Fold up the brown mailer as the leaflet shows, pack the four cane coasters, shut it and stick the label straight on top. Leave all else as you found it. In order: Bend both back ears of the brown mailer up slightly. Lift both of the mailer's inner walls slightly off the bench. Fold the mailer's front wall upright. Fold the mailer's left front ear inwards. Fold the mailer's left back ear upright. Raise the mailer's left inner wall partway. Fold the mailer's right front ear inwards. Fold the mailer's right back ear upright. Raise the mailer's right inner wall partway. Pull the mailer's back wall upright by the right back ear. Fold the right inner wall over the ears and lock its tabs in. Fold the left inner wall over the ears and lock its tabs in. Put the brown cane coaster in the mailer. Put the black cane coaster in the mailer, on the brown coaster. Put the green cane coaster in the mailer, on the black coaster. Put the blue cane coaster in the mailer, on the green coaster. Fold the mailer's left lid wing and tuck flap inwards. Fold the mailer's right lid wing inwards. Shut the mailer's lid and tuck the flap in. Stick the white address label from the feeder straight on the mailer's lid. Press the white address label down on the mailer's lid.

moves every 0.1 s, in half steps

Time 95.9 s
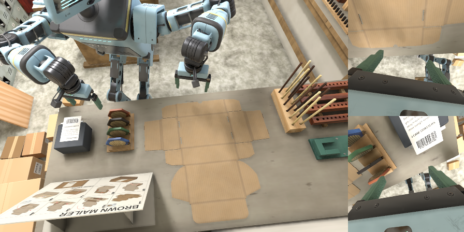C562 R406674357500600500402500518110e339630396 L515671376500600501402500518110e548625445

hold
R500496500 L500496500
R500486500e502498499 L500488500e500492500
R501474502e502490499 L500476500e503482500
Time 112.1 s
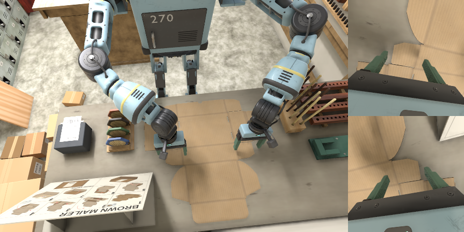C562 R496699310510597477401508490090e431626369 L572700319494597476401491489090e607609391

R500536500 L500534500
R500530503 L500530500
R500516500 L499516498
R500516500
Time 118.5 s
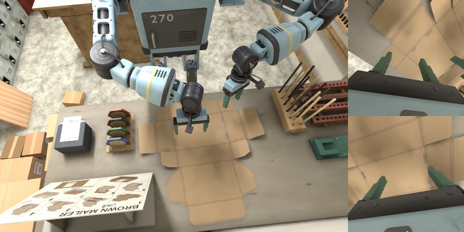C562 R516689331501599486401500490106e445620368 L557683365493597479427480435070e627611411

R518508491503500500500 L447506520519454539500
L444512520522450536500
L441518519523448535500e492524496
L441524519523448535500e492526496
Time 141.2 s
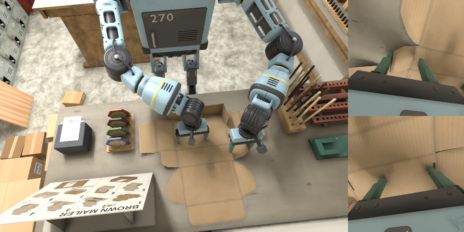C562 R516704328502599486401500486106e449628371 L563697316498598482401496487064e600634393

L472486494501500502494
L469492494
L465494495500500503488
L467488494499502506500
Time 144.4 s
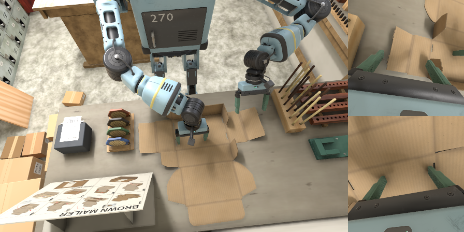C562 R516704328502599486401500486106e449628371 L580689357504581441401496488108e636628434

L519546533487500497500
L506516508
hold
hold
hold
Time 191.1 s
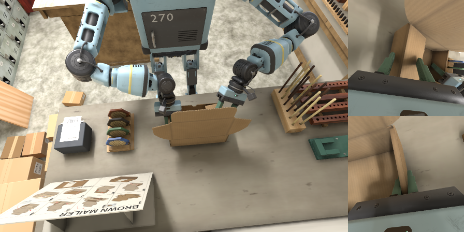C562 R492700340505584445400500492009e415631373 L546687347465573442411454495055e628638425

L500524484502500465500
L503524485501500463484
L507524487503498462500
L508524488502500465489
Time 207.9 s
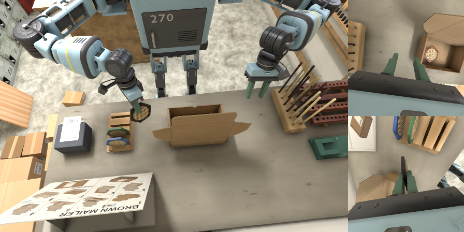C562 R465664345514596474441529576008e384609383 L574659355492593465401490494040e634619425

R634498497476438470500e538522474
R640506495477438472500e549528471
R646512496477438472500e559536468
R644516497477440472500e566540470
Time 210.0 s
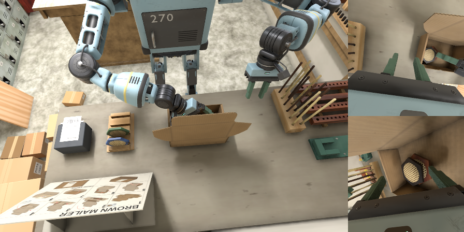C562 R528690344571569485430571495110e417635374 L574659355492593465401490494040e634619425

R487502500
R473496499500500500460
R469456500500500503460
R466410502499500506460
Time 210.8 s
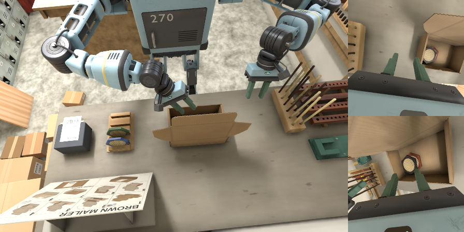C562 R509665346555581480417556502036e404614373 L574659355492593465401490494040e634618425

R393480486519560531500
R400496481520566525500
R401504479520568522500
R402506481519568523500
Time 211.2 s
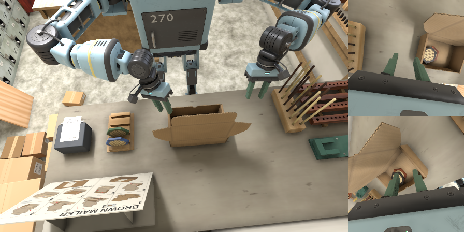C562 R487663342527593474420536548034e398607375 L574659355492593465401490494040e634619425

R402506481519568523500
R405506484519566523500
R403504485518566522500e491482505
R405506487518566522500e491484505
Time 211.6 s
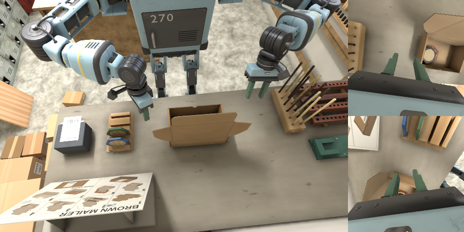C562 R466664338498598481450516585034e395604376 L574659355492593465401490494040e634619425

R399512486519564521500
R396522486518560519500
R399544486511540514500
R410558488505518506500
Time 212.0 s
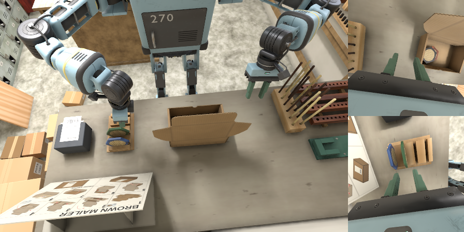C562 R445669335481598497488500599034e391605378 L574659355492593465401490494040e634619425

R447540494501504502500
R482514499
hold
hold
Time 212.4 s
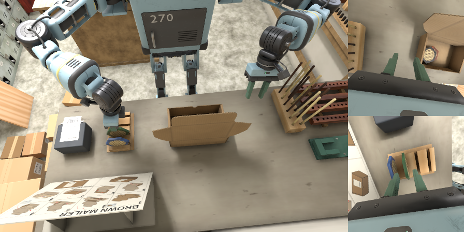C562 R438674334480598498490500599034e387607381 L574659355492593465401490494040e634619425

hold
hold
R496528498
R490554498
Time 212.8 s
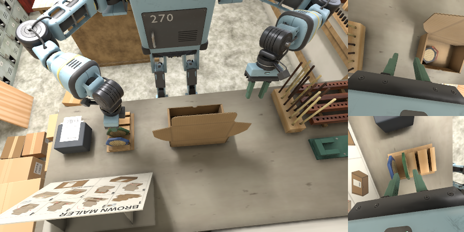C562 R437676334480598498490500599034e387608380 L574659355492593465401490494040e634619425

R486566498
R487556497498502501500
R493534501
R498510501500500500500 L500500500
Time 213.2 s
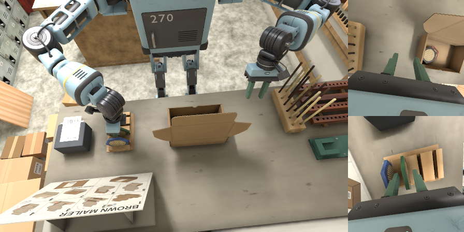C562 R435688334479598498490500600034e388613381 L574659355492593465401490494040e634619425

hold
R500500500500500500472
hold
hold
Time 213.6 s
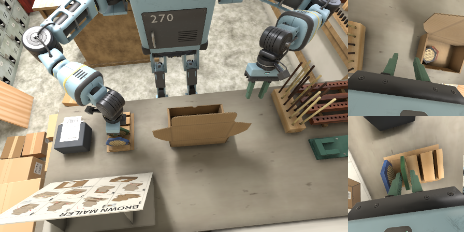C562 R435688334479598498490500600015e388613381 L574659355492593465401490494040e634619425

hold
hold
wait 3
R500454500
R506412501499496498500e491454505
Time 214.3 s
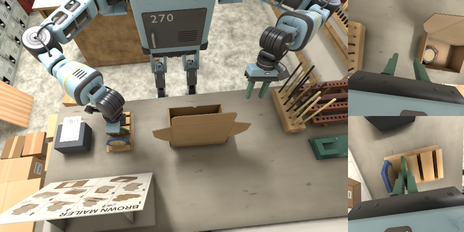C562 R435685334479598498490500600008e387612381 L574659355492593465401490494040e634619425

R529402505494482492500
R558420512487468484500
R585448516482452478500
R602470518477442475500
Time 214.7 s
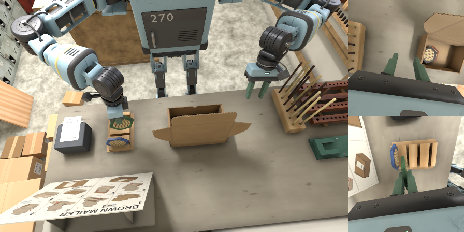C562 R447667336492599486468511594008e385604383 L574659355492593465401490494040e634618425

R610482519477440472500
R616484520477438472500
R622488517477438472500e517512486
R631494515476438470500e528516480
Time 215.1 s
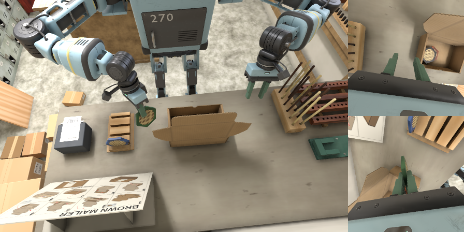C562 R471664340522594472435535568008e387607381 L574659355492593465401490494040e634619425

R638500512475438472500e540526476
R643504508476438473500e551534471
R644510507477440472500e563538470
R642516507479442474500e569542470
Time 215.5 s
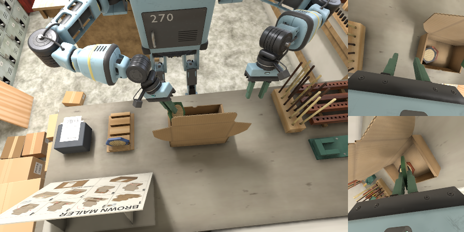C562 R502664343553581474423558526008e397613375 L574659355493593465401490494040e634619425

R630528505480448475500e572546475
R611548503484458480500
R574570499490476488500
R540586496496490495500
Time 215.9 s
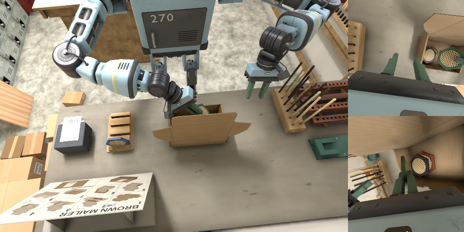C562 R525674345570570484429570495008e412623371 L574659355493593465401490494040e634619425

R517582496
R506564498500500500540
R500536500500502500540
R499512498500502500540
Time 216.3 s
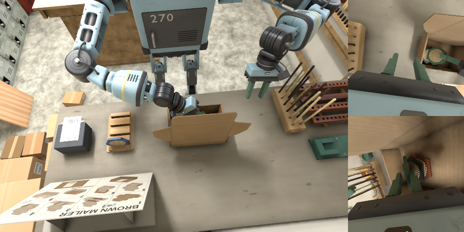C562 R527687344570570485429570494028e416631373 L574659355492593465401490494040e634619425

R499500498500500500540
R499500498500500500540
R500502500500500500540
R500500500500500500539
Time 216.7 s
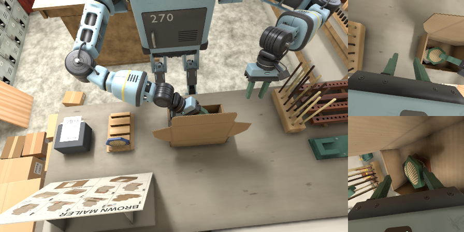C562 R527687344570569485429570494086e416631373 L574659355492593465401490494040e634619425

R500500500
hold
hold
R497500500
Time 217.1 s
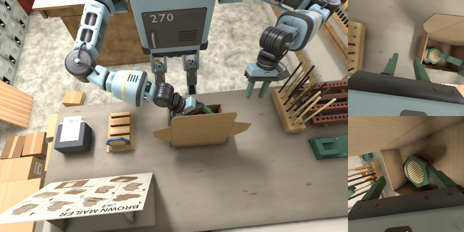C562 R527687344570569485429570494110e416631373 L574659355492593465401490494040e634619425

R487502500
R474496500500500500460
R469454500501500502460
R466408502499500506460e464436493
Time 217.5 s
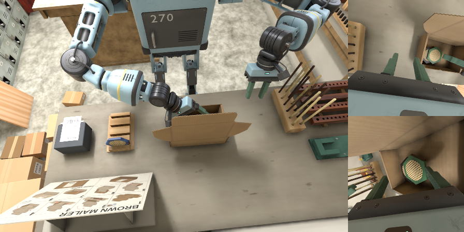C562 R523684344570570485429570495089e411629373 L574659355492593465401490494040e634619425

R448390509499502518460e461410493
R426398516502508532460e460404499
R405424507509528537500e461414506
R394456493515550534500e466432509
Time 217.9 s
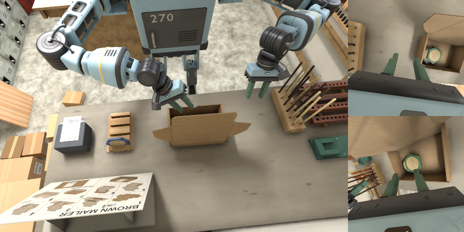C562 R508663346554582481417556503034e403610373 L574659355492593465401490494040e634619425

R394484480519562531500e473454511
R400500475520566525500e482470509
R403508473519570523500
R403512475520570522500
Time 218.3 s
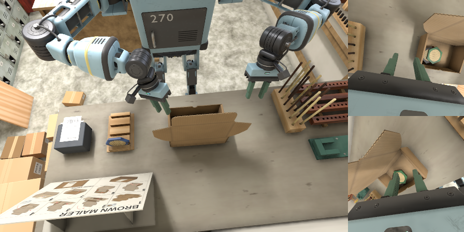C562 R486662341525593474421535550034e397602375 L574659355492593465401490494040e634619425

R404508477520568522500
R406508479519568523500
R407508480519568523500
R407510480519566523500
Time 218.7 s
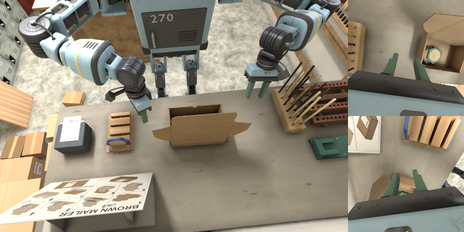C562 R465663335497598482453514587034e396600376 L574659355492593465401490494040e634619425

R402518474518564522500e500496500
R400530462515556519500e498504501
R409544450509536511500
R425554448504514505500
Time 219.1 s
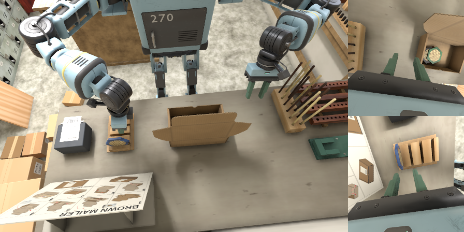C562 R445669327480598498489500599034e396602376 L574659355492593465401490494040e634618425

R454540465
R484514487
hold
hold
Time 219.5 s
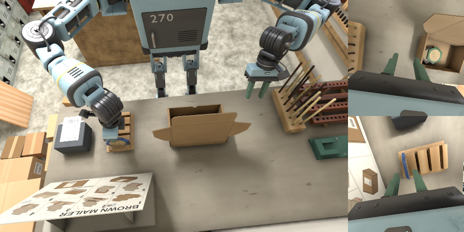C562 R439674323480598498490500600034e395605376 L574659355492593465401490494040e634618425

hold
R502500499
R499514498
R493540501
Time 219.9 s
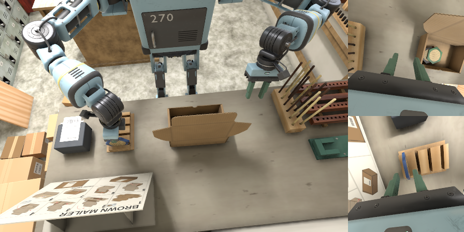C562 R439677322480598498490500599034e395605376 L574659355492593465401490494040e634618425

R487560500
R486562498
R489546499
R496522501
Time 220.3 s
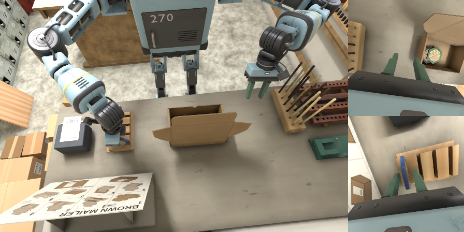C562 R436688322480598498490500599034e395611376 L574659355492593465401490494040e634619425

hold
hold
R500500500500500500472
hold
hold
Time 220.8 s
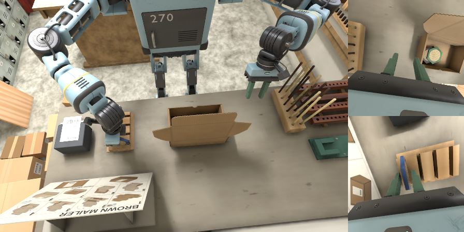C562 R436688323480598498490500599019e395611376 L574659355492593465401490494040e634619425

hold
hold
hold
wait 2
R500456500
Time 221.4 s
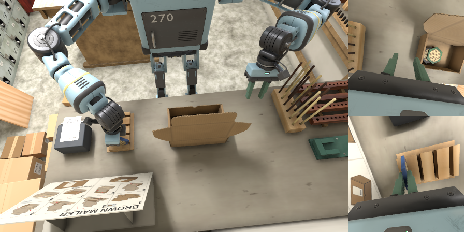C562 R436687322480598498490500599008e395611376 L574659355492593465401490494040e634619425

R504414502500498500500
R518402513495486494500
R534420526489470486500e464458522
R552446535484456480500
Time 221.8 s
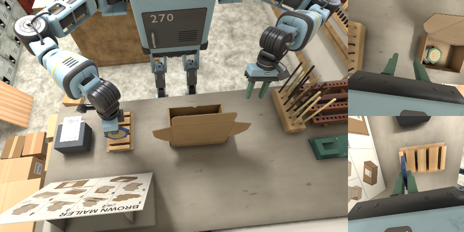C562 R441668326488599489475507597008e390602379 L574659355492593465401490494040e634619425

R565470543480446475500
R573482546477442475500
R580484546477440475500
R595486541479440474500
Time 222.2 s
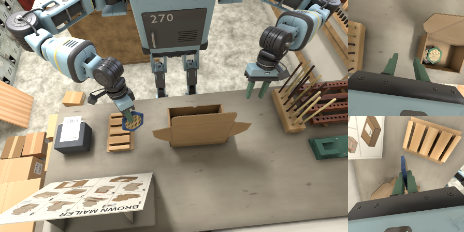C562 R458664336515595474440530574008e381602385 L574659355492593465401490494040e634619425

R607488534479442474500
R623494524479444474500e522516482
R631498515480446475500e540518470
R635502512481450477500e555524463
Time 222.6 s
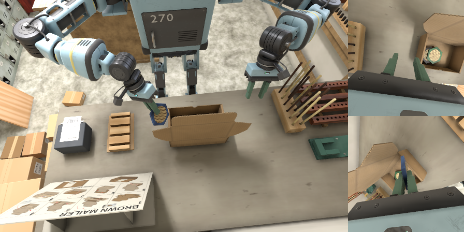C562 R485663342544585472424552539008e386606382 L574659355493593465401490494040e634619425

R634504507482452478500e564528461
R636504506482452478500e571530461
R633508506482454478500e575534463
R617526505485462481500e574540471
